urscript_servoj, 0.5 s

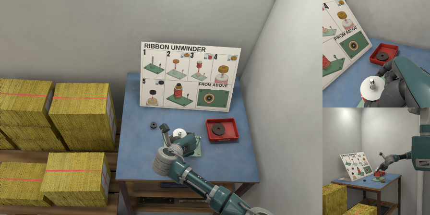R joints 54 66 -73 120 16 -84 149, 563 -297 919, 65 16 -74, 25 -97 1, 34, tips 15 12 124, 15 77 125, 6 45 63, -10 43 56, -22 42 51. Torso joints 682. Base. Camera 87 -192 1821, 56 -2 -83, 1 -100 4
servoj([0.9496, 1.1510, -1.2667, 2.0921, 0.2724, -1.4642, 2.6076])
rq_move(165)
set_thumb([0.015, 0.012, 0.124])
set_index([0.015, 0.077, 0.125])
set_middle([0.006, 0.045, 0.063])
set_ring([-0.010, 0.043, 0.056])
set_little([-0.022, 0.042, 0.051])
set_torso([0.682])
set_base([0.000, 0.000, 0.0000])

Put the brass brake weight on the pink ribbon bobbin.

servoj([0.9418, 1.2535, -1.3128, 2.2876, 0.2617, -1.5467, 2.6835])
rq_move(139)
set_thumb([0.015, 0.007, 0.124])
set_index([0.015, 0.087, 0.125])
set_middle([0.006, 0.043, 0.073])
set_ring([-0.010, 0.041, 0.064])
set_little([-0.022, 0.040, 0.057])
